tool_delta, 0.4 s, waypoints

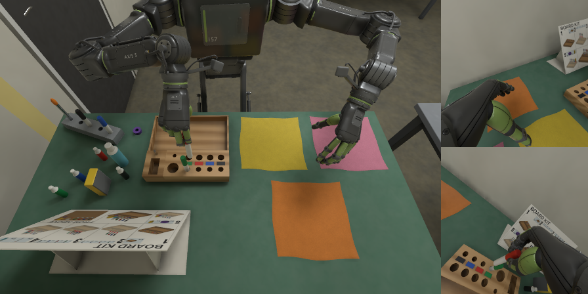R -108 505 338, -2 100 -4, -2 -4 -100, 10, tips 15 34 125, 23 58 126, 6 60 125, -10 43 56, -22 42 51. L 279 557 346, -46 89 3, 8 0 100, 96, tips 15 12 123, 21 -106 124, 4 -106 125, -13 -107 122, -28 -104 102. Base. Camera 760, -2 86 51, 100 2 0

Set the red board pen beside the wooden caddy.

R516503573500500500490t500513496i499494498m500494497r500499500l500500500 L501500500500500500500 B500500500
